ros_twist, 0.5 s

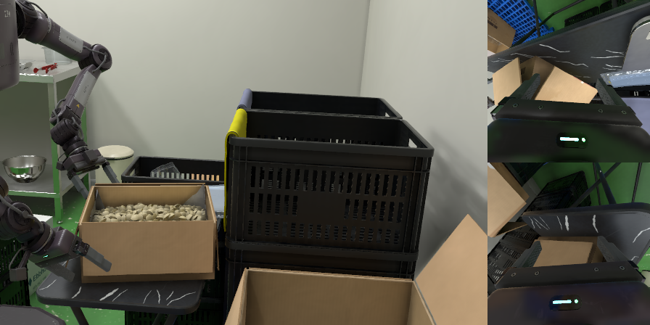R 475 -374 764, 56 42 -71, -82 34 -45, 110. L 373 58 796, 62 -33 -71, 48 88 0, 110. Camera 867 -1447 1360, -5 96 -29, 100 6 4

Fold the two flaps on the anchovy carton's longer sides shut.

right_twist: {linear: {x: 0.038, y: 0.041, z: -0.002}, angular: {x: 0.00, y: 0.00, z: 0.00}}
right_gripper: {position: 0.110}
left_twist: {linear: {x: 0.069, y: -0.040, z: -0.078}, angular: {x: 0.00, y: 0.00, z: 0.00}}
left_gripper: {position: 0.110}
